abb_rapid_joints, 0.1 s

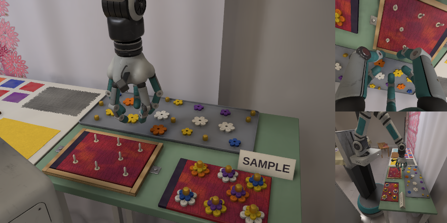R joints -14 24 123 0 34 -59, 481 109 103, 0 0 -100, 28 96 0, 52, tips 0 -34 147, 32 -10 147, 20 28 147, -20 28 147, -32 -10 147. Torso joints 696. Base. Camera 65 -366 491, 63 56 -53, 65 -76 -3
MoveAbsJ [-14.5,23.7,122.6,-0.1,33.8,-59.1], vmax, fine, tool0;
g_MoveTo 52.2;
Set_thumb [0.0,-34.0,146.6];
Set_index [32.0,-10.3,146.6];
Set_middle [19.9,27.7,146.6];
Set_ring [-19.9,27.8,146.6];
Set_little [-32.0,-10.3,146.6];
Set_torso [695.7];
Set_base [0.0,0.0,0.0];

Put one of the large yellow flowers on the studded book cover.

MoveAbsJ [-17.9,29.7,115.7,0.4,34.5,-55.0], vmax, fine, tool0;
g_MoveTo 52.3;
Set_thumb [0.0,-34.5,146.6];
Set_index [32.8,-10.4,146.8];
Set_middle [19.5,27.7,146.8];
Set_ring [-19.5,27.7,146.8];
Set_little [-32.8,-10.4,146.8];
Set_base [-0.2,0.0,0.0];
